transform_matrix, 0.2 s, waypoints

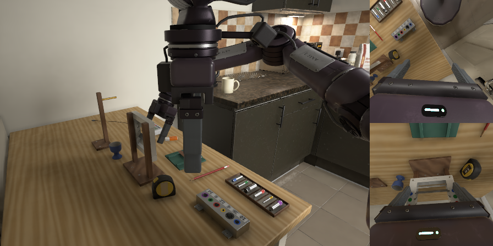R 593 -509 939, 39 31 -87, -62 78 0, 110. L 436 -84 1129, 0 0 -100, 0 100 0, 110. Camera 431 204 1275, 5 -92 -38, -100 -5 -2
right matrix: -0.678 -0.623 0.391 0.593 -0.538 0.782 0.313 -0.509 -0.501 0.002 -0.866 0.939; gripper: 0.110
left matrix: -1.000 0.002 -0.001 0.436 0.002 1.000 0.002 -0.084 0.001 0.002 -1.000 1.129; gripper: 0.110

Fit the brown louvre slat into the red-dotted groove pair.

right matrix: -0.678 -0.623 0.391 0.591 -0.539 0.782 0.313 -0.511 -0.501 0.002 -0.866 0.939
left matrix: -1.000 0.002 -0.001 0.436 0.002 1.000 0.001 -0.084 0.001 0.001 -1.000 1.129
